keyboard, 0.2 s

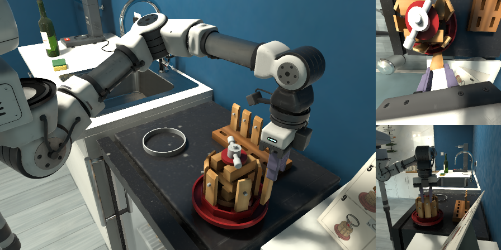R 185 397 447, 0 100 0, 65 0 76, 29. Base. Camera 568, 0 54 84, 100 0 0

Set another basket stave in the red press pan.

> a13 f7 w9 q2 x11
